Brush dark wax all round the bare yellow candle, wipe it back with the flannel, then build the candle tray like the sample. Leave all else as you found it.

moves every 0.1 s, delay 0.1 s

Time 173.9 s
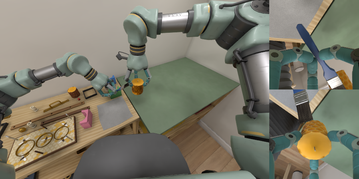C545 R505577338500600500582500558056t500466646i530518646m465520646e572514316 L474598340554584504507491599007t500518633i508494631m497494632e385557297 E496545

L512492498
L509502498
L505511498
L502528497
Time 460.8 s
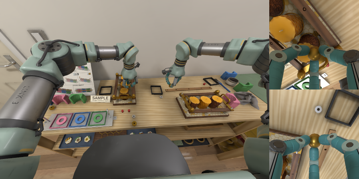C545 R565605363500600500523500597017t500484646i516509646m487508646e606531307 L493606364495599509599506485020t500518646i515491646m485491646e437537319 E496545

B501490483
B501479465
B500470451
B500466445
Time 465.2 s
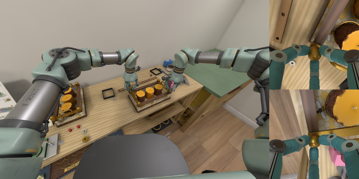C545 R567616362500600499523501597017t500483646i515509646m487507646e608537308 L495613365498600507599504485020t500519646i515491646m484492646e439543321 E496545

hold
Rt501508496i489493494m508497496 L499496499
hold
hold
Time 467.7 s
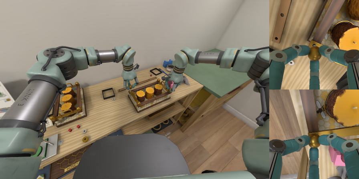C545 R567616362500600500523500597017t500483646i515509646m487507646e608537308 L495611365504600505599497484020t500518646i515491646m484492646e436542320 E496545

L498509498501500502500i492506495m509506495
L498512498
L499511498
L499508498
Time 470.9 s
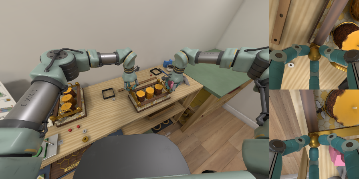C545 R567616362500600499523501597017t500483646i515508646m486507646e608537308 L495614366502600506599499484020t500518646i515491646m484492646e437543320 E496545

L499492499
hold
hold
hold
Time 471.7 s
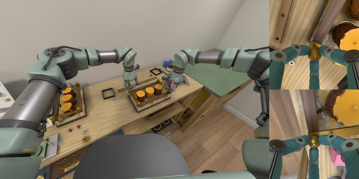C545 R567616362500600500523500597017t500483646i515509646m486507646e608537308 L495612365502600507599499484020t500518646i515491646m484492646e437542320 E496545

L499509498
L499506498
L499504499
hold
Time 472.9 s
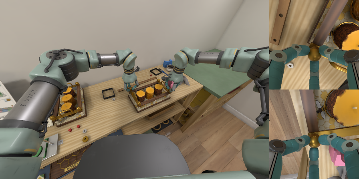C545 R567616362500600500523500597017t500484646i515509646m486507646e608537308 L495615365502600508599499485020t500518646i515491646m484492646e437544321 E496545

L499484498
L499486498
L499492498
hold
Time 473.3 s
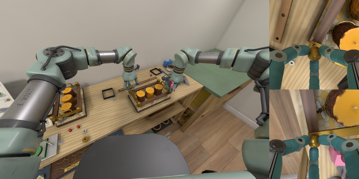C545 R567616362500600500523500597017t500483646i515509646m486507646e608537308 L495611365502600508599499484020t500518646i515491646m485492646e436542320 E496545

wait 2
L499504500
L498510500
L498512500
L498511500501500500500
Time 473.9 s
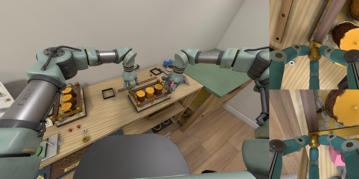C545 R567616362500600500523500597017t500483646i515509646m486507646e608537308 L495613365502600508599499484020t500518646i515491646m485492646e437543320 E496545

L499508499
L499507499
hold
hold
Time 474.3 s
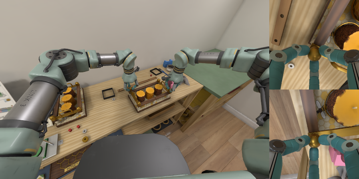C545 R567616362500600500523500597017t500484646i515509646m486507646e608537308 L495615366502600508599499484019t500518646i515491646m485491645e436544321 E496545

hold
L499494498
L499483498500499500500
L498469496500495500500
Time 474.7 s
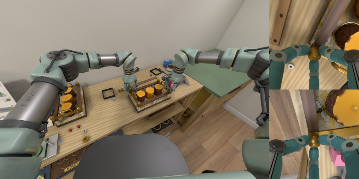C545 R567616362500600500523500597017t500483646i515509646m486507646e608537308 L495616366502600508599499485020t500518646i515491646m485491645e436545321 E496545

L495463493499488501500
L490475486498476502500
L486493481498465503500e492497498
L483510476498458504500e490508500
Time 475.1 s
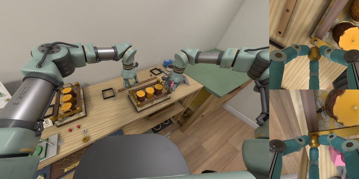C545 R567616362500600500523500597017t500484646i515509646m487508646e608537308 L493607364500600508600500496020t500518646i515491646m485491645e435538319 E496545

L482517475499455504500e490512501
L482520474500454505500e490515501
L482521475500453506500
L482521474501453506500
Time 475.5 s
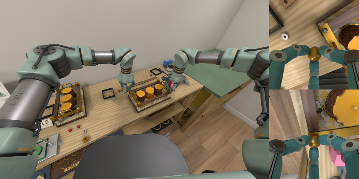C545 R567616362500600500523500597017t500484646i515509646m486507646e608537308 L488611356493600504590505544020t500518646i515491646m485491645e431540319 E496545

L482522475502454507500
L484530478503460506500
L488537482503469505500m508507496
L492542489502480503500
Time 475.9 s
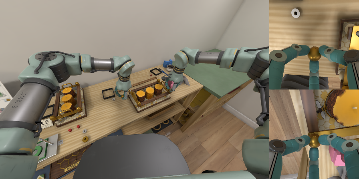C545 R567616362500600500523500597017t500484646i515509646m486508646e608537308 L482619348484599500555509583020t500518646i515491646m485491645e428546319 E496545

L496539494
L498531497
L499521498
hold
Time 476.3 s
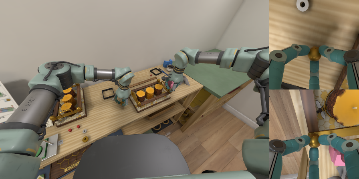C545 R567616362500600500523500597017t500484646i515509646m486507646e608537308 L480632346482598499540509591020t500518646i515491646m484492646e428555320 E496545

L500504499
hold
hold
hold
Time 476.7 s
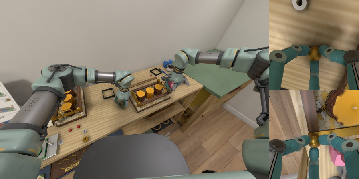C545 R567616362500600500523500597017t500484646i515509646m486508646e608537308 L480635346482598499540509591020t500518646i515491646m484492646e428557320 E496545

Lt500496498i496503498m504503498
Lt500499500i500500501m501500500
Lt500501500i501499500m499499500
Lt500503500i502499500m498499500
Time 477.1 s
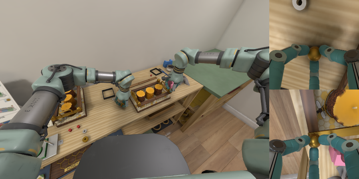C545 R567616362500600500523500597017t500484646i515509646m486508646e608537308 L480635346482598499540509591021t500519646i516491646m484491646e428557320 E496545

Lt500504500i503498500m497499500
Li503498500m497498500
Lt500502500i504498500
Lt500502500m498498500
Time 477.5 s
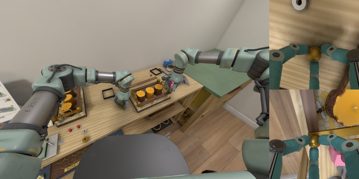C545 R567616362500600500523500597017t500484646i515509646m486508646e608537308 L480636346482598499540509591030t500523646i519489646m480489646e428557320 E496545

Lm498499500
hold
Lt500501500i501499500
hold
L499498499500498499500
L498498499501496496500
L498497498502491492500
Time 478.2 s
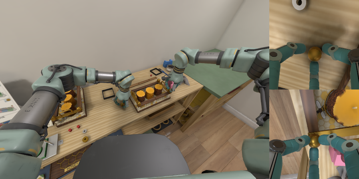C545 R567616362500600500523500597017t500484646i515509646m486507646e608537308 L480636346482598498539509592034t500525646i522487646m479488646e428557320 E496545

L497496498503487488500
L497495498503486487500
L497496498502487489500
L498497498501491492500
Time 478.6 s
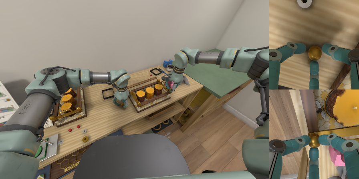C545 R567616362500600500523500597017t500484646i515509646m486508646e608537308 L480635345495600500527502596034t500525646i522487646m479488646e419561317 E496545

Rt501508496i488492493m507497497
hold
hold
hold
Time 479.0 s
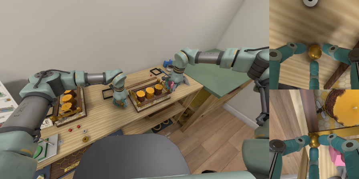C545 R567616362500600500523500597017t500484646i515509646m486507646e608537308 L480634345500600500521500598034t500525646i522487646m479488646e416562317 E496545

L500499499t500496500i496502500m503502500
hold
L501499500t500496500i496502500m503502500
Lt500496500i496503500m503502500
Lt500496500i496503500m503502500
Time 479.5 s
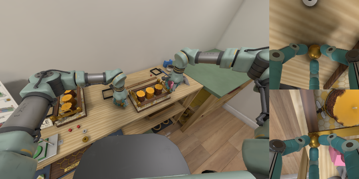C545 R567616362500600500523500597017t500484646i515509646m486507646e608537308 L480634345500600500521500598026t500521646i518489646m481490646e417562317 E496545

Lt500496500i496503500m503502500
Lt500501500i498501500m504502500
Lt500501500m500499500
L499494499t500496498i495503497m504502498
L499486499t500492497i491505495m508504496
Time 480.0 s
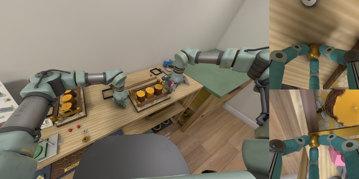C545 R567616362500600500523500597017t500484646i515509646m486507646e608537308 L480634345500600500521500598021t500520646i516491647m484491647e417562317 E496545

L499473499501498500500t500491496i489506494m510506495
L500459499501496500500t500497499i496503498m504502498
L502452502500488500500t500499500i498501500m501501500
L505452506500475500500t500503503i505497504m496498504
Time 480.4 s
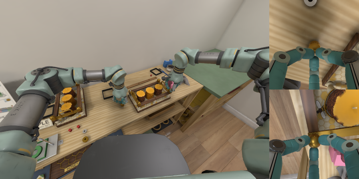C545 R567616362500600500523500597017t500484646i515509646m486507646e608537308 L480627345500600501519499598004t500512643i507496642m492495643e416558317 E496545

L507461509500464500500t500501503i502499504m498499504
L509470511500456500500t500499502m500500503
L509478512500453500500t500496501i498501501m503502501
L509482513500452499500t500495500i496502500m505502500
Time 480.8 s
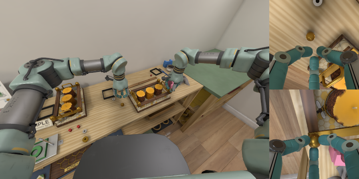C545 R567616362500600500523500597017t500484646i515509646m486507646e608537308 L482614348500600501485499599009t500513647i510494646m489494647e419551317 E496545

L509484512500452499500t500495500i496502500m505503500
L509484512500452500500t500495500i496503500m505503500
L509484512500452500500t500498499i498501499m503502498
L510483512500452500500t500495498i494503497m507504496
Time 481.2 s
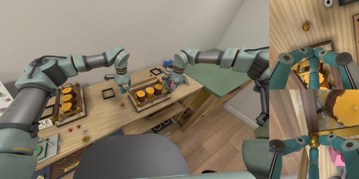C545 R567616362500600500523500597017t500484646i515509646m486507646e608537308 L485608353500600500435500576000t500508647i507496647m493496648e423550319 E496545

L509483513500452500500i494504496
L510483513500452500500t500495498e520502504
L509483513500452500500i494503497
L509484512500452500500
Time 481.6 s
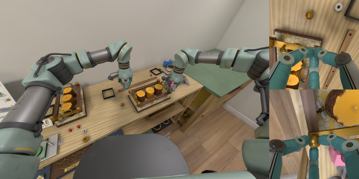C545 R567616362500600500523500597017t500484646i515509646m486507646e608537308 L489603357500600500405500530000t500507647i507496647m494496647e429549320 E496545

L509485512500452500500
L509487512501452500500
L508497511501456500500
L507513509501463500500
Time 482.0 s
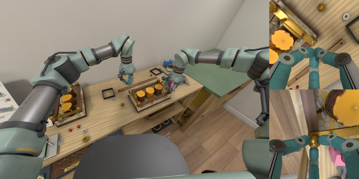C545 R567616362500600500523500597017t500484646i515509646m486507646e608537308 L492598362500600500403500476000t500507647i506496647m494496647e435549321 E496545

L504525506500474500500
L502528503500485499500
L500522500
hold
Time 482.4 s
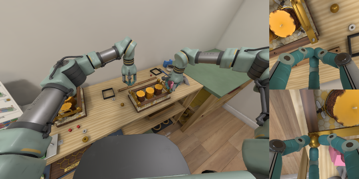C545 R567616362500600500523500597017t500484646i515509646m486507646e608537308 L494605365500600500418500443000t500507647i506496647m494496647e439556321 E496545

hold
hold
hold
L499492498t500496498i495503497m506503497
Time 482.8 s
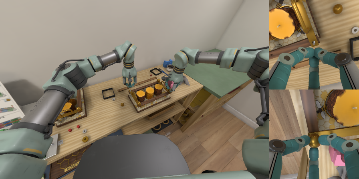C545 R567616362500600500523500597017t500484646i515509646m486507646e608537308 L494608365501600500418501442000t500507647i506496647m494496647e438557321 E496545

L497486496t500502498i500500498m501500498
L489491485500502500500t500511500i509495500m491495500
L479503472500504501500t500517500i515492500m485491500
L469517459500506501500i514492500m486492500
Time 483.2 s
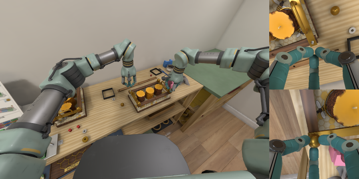C545 R567616362500600500523500597017t500484646i515509646m486507646e608537308 L493605362501600500418501443009t500514646i511494646m490494647e437555321 E496545

L464526453500507500500t500508500i509495500
L468533457500506500500
L476536467499504500500
L487533480
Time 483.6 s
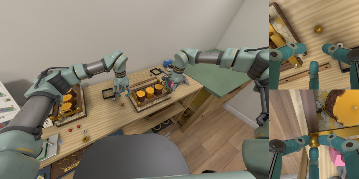C545 R567616362500600500523500597017t500484646i515509646m486508646e608537308 L482614349500600501414501449034t500525647i522488646m479488646e421562318 E496545

L493527490499501500500
L498516496
hold
hold
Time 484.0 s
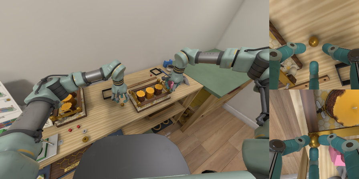C545 R567616362500600500523500597017t500484646i515509646m486507646e608537308 L480623345500600500413500451035t500525647i522488646m478487646e416569316 E496545

hold
Rt501508497i489492494m508497497
hold
L499502499
L500508500
L500516500
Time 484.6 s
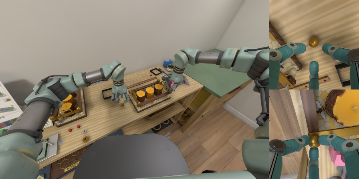C545 R567616362500600500523500597017t500484646i515509646m486508646e608537308 L480623345500600500413500451035t500525647i522488646m478487646e416570316 E496545

L500523500
L500525500
L500522499
L500516499
